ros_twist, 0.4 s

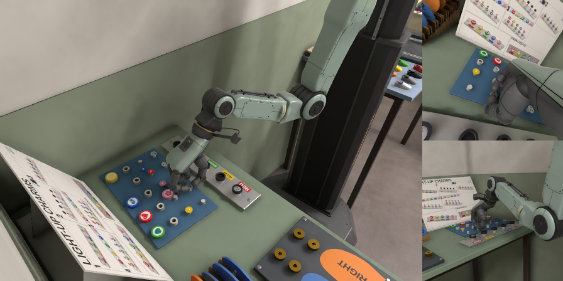R 613 -149 835, 4 12 -99, 95 -31 0, 4, tips 22 39 128, 24 71 131, 8 53 82, -13 50 73. Camera 1038 282 1535, -58 -48 -65, -65 76 1

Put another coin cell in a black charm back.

twist: {linear: {x: -0.073, y: 0.040, z: 0.052}, angular: {x: 0.00, y: 0.00, z: 0.00}}
gripper: {position: 0.000}
thumb: {thumb_x: 0.000, thumb_y: 0.000, thumb_z: 0.000}
index: {index_x: 0.000, index_y: 0.000, index_z: 0.000}
middle: {middle_x: 0.000, middle_y: 0.000, middle_z: 0.000}
ring: {ring_x: 0.000, ring_y: 0.000, ring_z: 0.000}
